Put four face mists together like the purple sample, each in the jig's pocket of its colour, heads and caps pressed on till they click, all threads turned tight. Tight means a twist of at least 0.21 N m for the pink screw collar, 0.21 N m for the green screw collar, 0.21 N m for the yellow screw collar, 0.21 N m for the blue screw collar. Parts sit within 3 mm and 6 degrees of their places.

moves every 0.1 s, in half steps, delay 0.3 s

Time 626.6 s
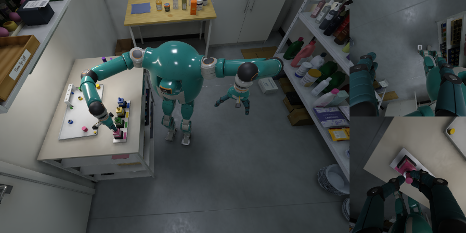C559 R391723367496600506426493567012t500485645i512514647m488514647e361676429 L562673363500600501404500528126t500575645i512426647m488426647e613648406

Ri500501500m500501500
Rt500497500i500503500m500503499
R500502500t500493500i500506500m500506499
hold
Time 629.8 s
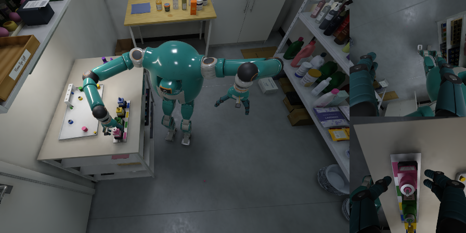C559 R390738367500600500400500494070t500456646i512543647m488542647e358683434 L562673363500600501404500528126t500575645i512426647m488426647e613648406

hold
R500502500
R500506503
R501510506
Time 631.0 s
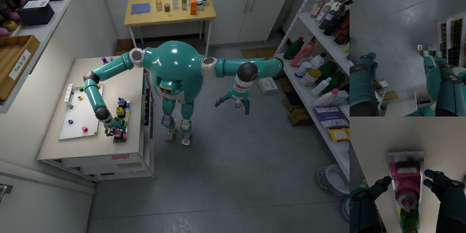C559 R391744369500600500400500494070t500456646i512543647m488542647e358686436 L562673363500600501404500528126t500575645i512426647m488426647e613648406

R497504490
R497500490
R499494494
R500490497
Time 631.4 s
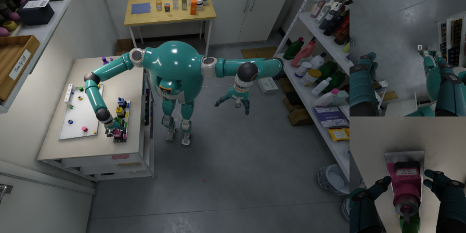C559 R390746368500600500400500495070t500456646i512543647m488542647e358687435 L562673363500600501404500528126t500575645i512426647m488426647e613648406

R500488500
R500486500
R500486500
R500488500
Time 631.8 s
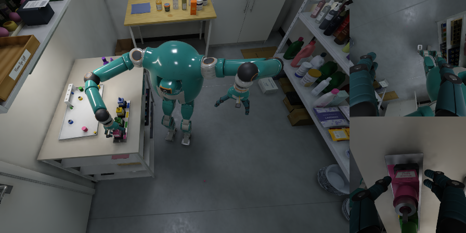C559 R390744368500600500400500495070t500456646i512543647m488542647e358686435 L562673363500600501404500528126t500575645i512426647m488426647e613648406

R500488500
R500488500
R500492500
hold
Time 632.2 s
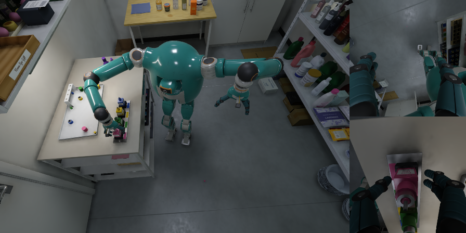C559 R390741368500600500400500495070t500456646i512543647m488542647e358685434 L562673363500600501404500528126t500575645i512426647m488426647e613648406

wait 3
R499506502
R496510502
R495514504500498500500
R494512505
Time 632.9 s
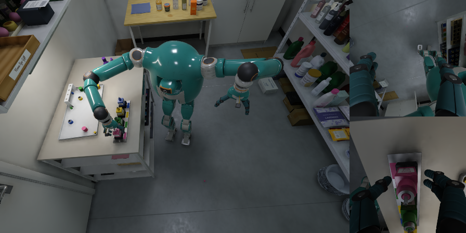C559 R390740368500600500400500495070t500456646i512543647m488542647e358684434 L562673363500600501404500528126t500575645i512426647m488426647e613648406

R495512504
R495512504498500499500
R498514503
R499512502
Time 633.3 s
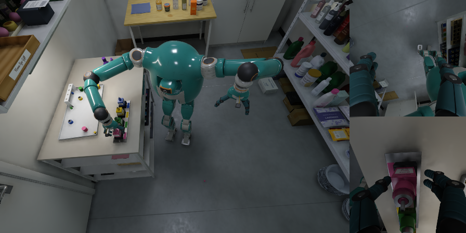C559 R389743369500600500400500494070t500456646i512543647m488542647e358685436 L562673363500600501404500528126t500575645i512426647m488426647e613648406

R503508495
R504502491
R503496492
R501492496
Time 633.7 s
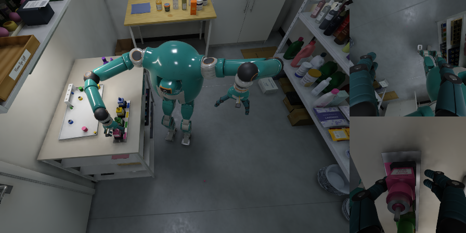C559 R388746369500600500400500494070t500456646i512543647m488542647e357687436 L562673363500600501404500528126t500575645i512426647m488426647e613648406

R501488498
R500486500
R500486500
R500486500
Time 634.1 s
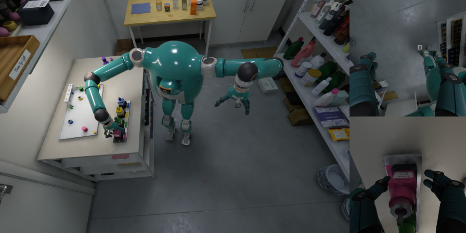C559 R389745367500600500400500494070t500456646i512543647m488542647e358686435 L562673363500600501404500528126t500575645i512426647m488426647e613648406

R500486500
R500488500
R500492500
hold
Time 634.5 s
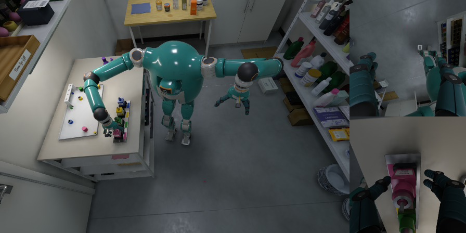C559 R389741367500600500400500494070t500456646i512543647m488542647e358685435 L562673363500600501404500528126t500575645i512426647m488426647e613648406

hold
hold
hold
R500482500
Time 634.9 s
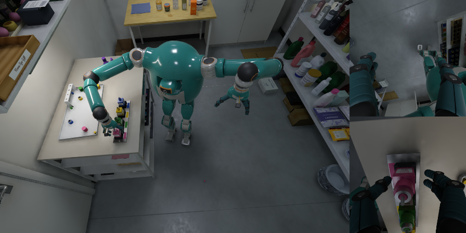C559 R389740367500600500400500494070t500456646i512543647m488542647e358685435 L562673363500600501404500528126t500575645i512426647m488426647e613648406

R500460500e500476497
R500438500e500466497
R500424500e502464494
R501416498
R500416500
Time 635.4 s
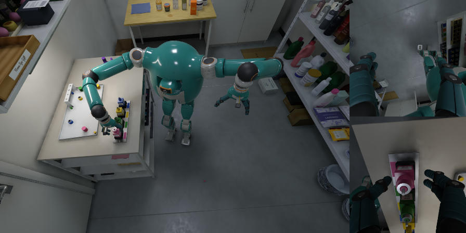C559 R389732368500600500400500494070t500456646i512543647m488542647e358680435 L562673363500600501404500528126t500575645i512426647m488426647e613648406

R500432500
R498450499
R500472500
R500490500
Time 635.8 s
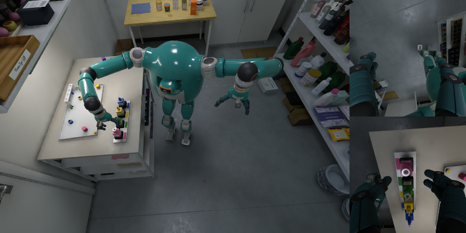C559 R389714368500600499400500494070t500456646i512543647m488542647e358673434 L562673363500600501404500528126t500575645i512426647m488426647e613648406

hold
hold
hold
B501502503
B503505507
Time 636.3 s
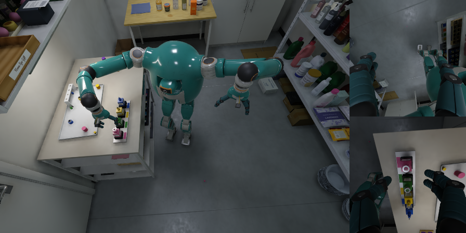C559 R389712368500600500400500494070t500456646i512543647m488542647e359672433 L562673363500600501404500528126t500575645i512426647m488426647e613648406

B504508512
B506512517
B508516522
B510519527
B511521531
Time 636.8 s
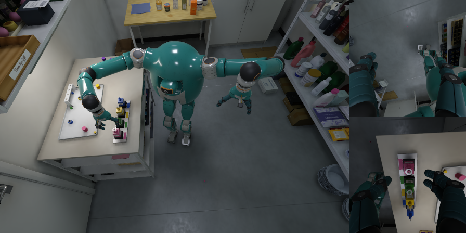C559 R394712363500600500400500491070t500456646i512543647m488542647e362672426 L566673363500600501403500526126t500575645i512426647m488426647e617648407

B512524535
B514527539
B515530542
B516533545
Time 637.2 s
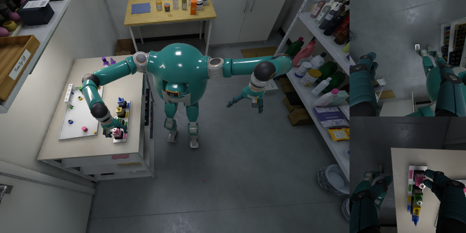C559 R410712348500600500402500483070t500456646i512543647m488542647e374672407 L582673364500600501402500517126t500575645i512426647m488426647e630648412

B517535549
B517536551
B517537552
B518538554
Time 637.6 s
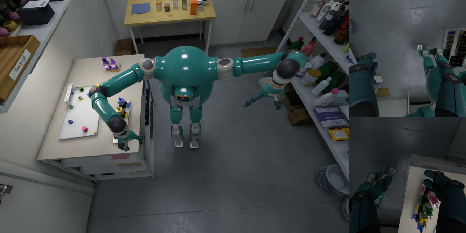C559 R442712326500600500405500468070t500456646i512543647m488542647e395672381 L609673367500600501400500502126t500575645i512426647m488426647e648648422

B519539555
B519539556
B519540556
B519539556
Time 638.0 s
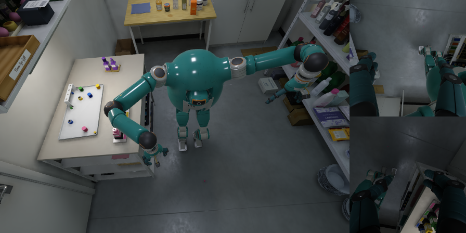C559 R479712308500600500412500453070t500456646i512543647m488542647e424672355 L638673377500600501401500486126t500575645i512426647m488426647e667648436

B519539555
B518538554
R500500500 B518537552
B517536551
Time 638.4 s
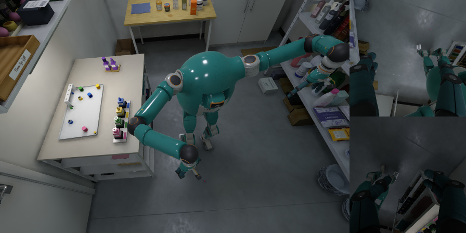C559 R521712296500600500421500438070t500456646i512543647m488542647e459672333 L666673391500600501405500469126t500575645i512426647m488426647e684648455

B516534548
B516532545
B515529542
B513527538
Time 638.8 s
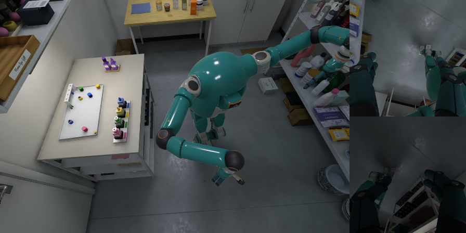C559 R560712292500600500432500427070t500456646i512543647m488542647e493672318 L689673408499600500411500455126t500575645i512426647m488426647e696648474

B512524534
B511521530
B509518526
B507515522
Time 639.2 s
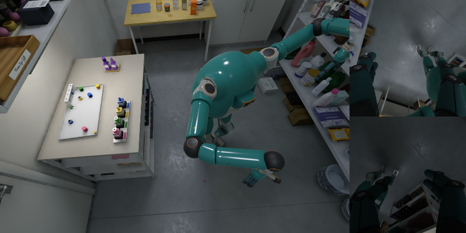C559 R587712292500600500440500420070t500456646i512543647m488542647e521672311 L703673421499600500416500445126t500575645i512426647m488426647e704648489

B506511516
B504508511
B502504506
hold
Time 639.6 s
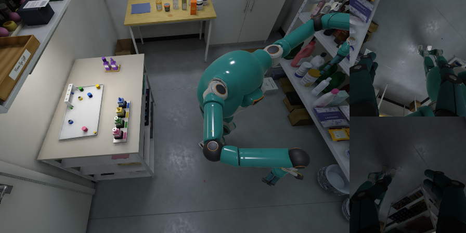C559 R606712294500600500446500416070t500456646i512543647m488542647e537672308 L712673432499600500421500439126t500575645i512426647m488426647e707648498

hold
hold
hold
hold
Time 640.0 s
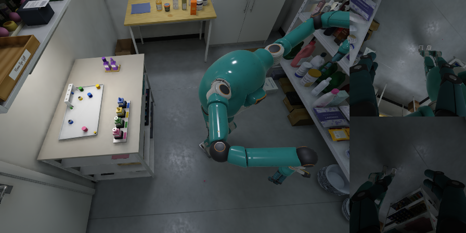C559 R610712295500600500447500415070t500456646i512543647m488542647e539672308 L713673434499600500422500438126t500575645i512426647m488426647e708648500

R500502500 L500502500
R500508500 L501506498
R500518500502500501500e503522492 L501516498502500501500e505516496
R501526498e505538486 L502524497e507528493
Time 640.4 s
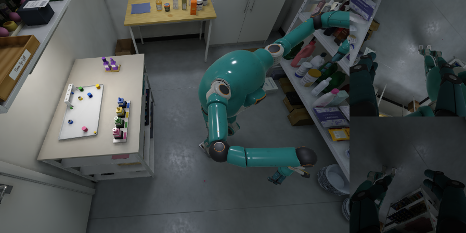C559 R610712295500600500447500415070t500456646i512543647m488542647e539672308 L713673434499600500422500438126t500575645i512426647m488426647e708648500

R501534498502500501500e504546483 L502530497502500501500e509536491
R501526498500500500500e502542487 L500526500e505538496
R499536502e503550485 L500536503e505544496
R499540502e500554486 L500542503e501546498
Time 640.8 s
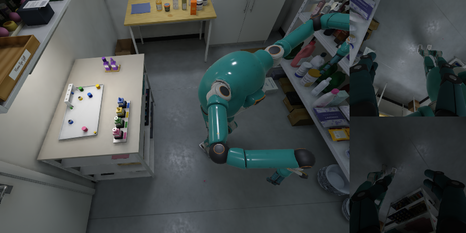C559 R610718295500600501447501415070t500456646i512543647m488542647e539679306 L714678433498600501422500438126t500575645i512426647m488426647e709652499

R500544500e502556487 L500546500e495542504
R500548500e501558488 L500550500502500501500e492538504
R500544500e503554490 L499544502e493538503
R500538500e501550491 L499540502e493538503
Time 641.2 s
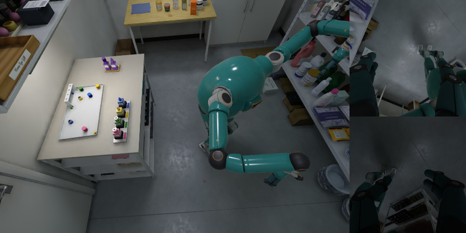C559 R610727295499600501447501415070t500456646i512543647m488542647e540691303 L714687433499600501422500438126t500575645i512426647m488426647e709662499

R500536500e501548491 L499538502e495540504
R500536500e502546494 L499538502e496540502
R500538500e502546494 L500538500e493538503
R499540502e502548494 L500540500498500499500e493538503
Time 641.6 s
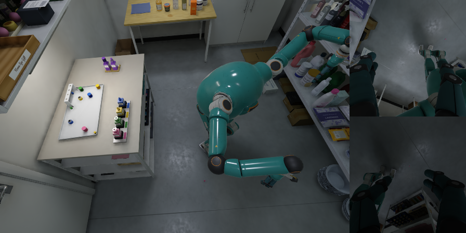C559 R610735295499600501447501415070t500456646i512543647m488542647e540702301 L713696433498600502422500438126t500575645i512426647m488426647e708670499

R499540502e501548496 L500542500e492538504
R500540500e501544496 L499540502e492534504
R500540500e501542496 L500540500e493532503
R500538500e501542496 L500538500e493532503
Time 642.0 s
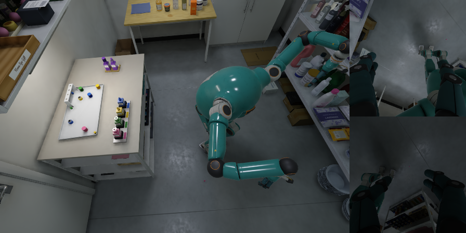C559 R610745295500600501447501415070t500456646i512543647m488542647e541712299 L713706433499600501422500438126t500575645i512426647m488426647e706679500

R500536500e501542496 L500538500e494532501
R500536500e501540496 L500536500e493532503
R500538500e501540496 L500536500e494532501
R500542500e500544497 L500542500e493534503
